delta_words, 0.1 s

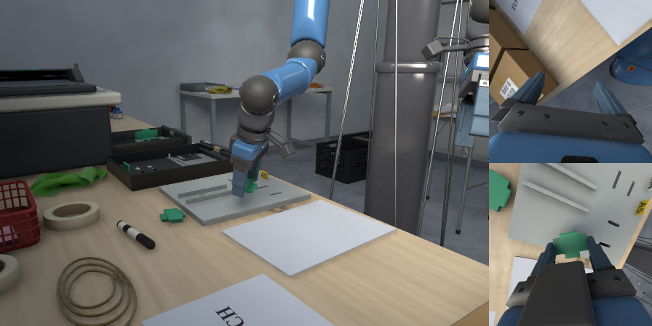R 1 279 838, -13 94 33, 45 -24 86, 63. L 375 125 620, -22 93 -31, 31 36 88, 94. Base. Camera 349, 0 27 96, 100 1 0

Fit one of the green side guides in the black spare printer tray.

R left 23 up 10 away 57 tipaway 8 ccw 13 tipright 9 close 12 L right 0 B500500500
